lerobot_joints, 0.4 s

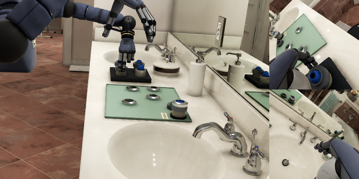R joints 85 88 -39 119 -92 103 -141, 392 -420 335, -1 0 -100, 98 -20 -1, 96, tips 15 -12 123, 21 106 124, 4 106 125, -13 107 122, -28 104 102. L joints 87 60 -95 80 127 -77 -87, 514 315 62, 0 1 -100, 17 99 0, 57, tips 16 -10 124, 24 -82 126, 7 -82 126, -10 -42 56, -22 -42 51. Torso joints 710. Base. Camera 202 -1426 497, 20 93 -29, 98 -19 8
{"right_j1.pos": 85.1, "right_j2.pos": 87.8, "right_j3.pos": -39.2, "right_j4.pos": 119.2, "right_j5.pos": -92.4, "right_j6.pos": 102.6, "right_j7.pos": -141.0, "right_grip.pos": 100, "right_thumb_x.pos": 15.0, "right_thumb_y.pos": -12.0, "right_thumb_z.pos": 123.1, "right_index_x.pos": 21.1, "right_index_y.pos": 105.6, "right_index_z.pos": 124.2, "right_middle_x.pos": 4.0, "right_middle_y.pos": 106.3, "right_middle_z.pos": 125.3, "right_ring_x.pos": -12.5, "right_ring_y.pos": 106.7, "right_ring_z.pos": 121.6, "right_little_x.pos": -28.1, "right_little_y.pos": 104.4, "right_little_z.pos": 102.2, "left_j1.pos": 86.6, "left_j2.pos": 60.1, "left_j3.pos": -95.1, "left_j4.pos": 80.0, "left_j5.pos": 126.9, "left_j6.pos": -77.5, "left_j7.pos": -86.6, "left_grip.pos": 59, "left_thumb_x.pos": 15.8, "left_thumb_y.pos": -10.1, "left_thumb_z.pos": 124.4, "left_index_x.pos": 24.1, "left_index_y.pos": -81.7, "left_index_z.pos": 125.5, "left_middle_x.pos": 6.7, "left_middle_y.pos": -81.5, "left_middle_z.pos": 125.5, "left_ring_x.pos": -9.7, "left_ring_y.pos": -41.7, "left_ring_z.pos": 56.3, "left_little_x.pos": -21.6, "left_little_y.pos": -41.6, "left_little_z.pos": 51.2, "t1.pos": 710.1, "forward.pos": 0.0, "left.pos": 0.0, "turn_left.pos": 0.0}

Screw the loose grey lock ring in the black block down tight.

{"right_j1.pos": 85.1, "right_j2.pos": 87.8, "right_j3.pos": -39.2, "right_j4.pos": 119.2, "right_j5.pos": -92.5, "right_j6.pos": 102.6, "right_j7.pos": -141.0, "right_grip.pos": 100, "right_thumb_x.pos": 14.9, "right_thumb_y.pos": -12.0, "right_thumb_z.pos": 123.1, "right_index_x.pos": 21.1, "right_index_y.pos": 105.6, "right_index_z.pos": 124.3, "right_middle_x.pos": 3.9, "right_middle_y.pos": 106.3, "right_middle_z.pos": 125.3, "right_ring_x.pos": -12.6, "right_ring_y.pos": 106.7, "right_ring_z.pos": 121.6, "right_little_x.pos": -28.2, "right_little_y.pos": 104.3, "right_little_z.pos": 102.2, "left_j1.pos": 90.7, "left_j2.pos": 73.0, "left_j3.pos": -101.1, "left_j4.pos": 101.2, "left_j5.pos": 108.3, "left_j6.pos": -47.4, "left_j7.pos": -34.5, "left_grip.pos": 61, "left_thumb_x.pos": 16.1, "left_thumb_y.pos": -9.5, "left_thumb_z.pos": 124.4, "left_index_x.pos": 24.1, "left_index_y.pos": -83.5, "left_index_z.pos": 125.5, "left_middle_x.pos": 6.6, "left_middle_y.pos": -83.2, "left_middle_z.pos": 125.6, "left_ring_x.pos": -9.7, "left_ring_y.pos": -41.7, "left_ring_z.pos": 59.3, "left_little_x.pos": -21.0, "left_little_y.pos": -40.7, "left_little_z.pos": 51.9, "t1.pos": 710.3, "forward.pos": -0.1, "left.pos": 0.0, "turn_left.pos": 0.0}
